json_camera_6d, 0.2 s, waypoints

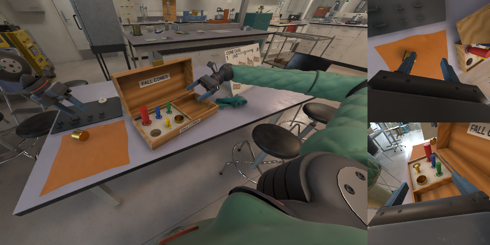R 51 -149 631, -84 54 -5, -43 -62 66, 110. L -455 -51 524, 31 55 78, 95 -22 -22, 64. Base. Head -29 43. Camera 464, 0 -73 -68
{"right": {"position": [0.051, -0.149, 0.631], "rotation": [-0.327, -0.576, -0.749, -0.430, -0.615, 0.660], "gripper": 0.110}, "left": {"position": [-0.455, -0.051, 0.524], "rotation": [-0.052, -0.807, 0.588, 0.949, -0.224, -0.223], "gripper": 0.064}, "base": [0.000, 0.000, 0.000], "head": [-0.501, 0.744]}

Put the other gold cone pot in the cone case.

{"right": {"position": [0.051, -0.149, 0.632], "rotation": [-0.327, -0.576, -0.749, -0.430, -0.615, 0.661], "gripper": 0.110}, "left": {"position": [-0.473, -0.045, 0.514], "rotation": [-0.280, -0.655, 0.702, 0.890, -0.452, -0.066], "gripper": 0.076}, "base": [0.000, 0.000, 0.000], "head": [-0.501, 0.744]}
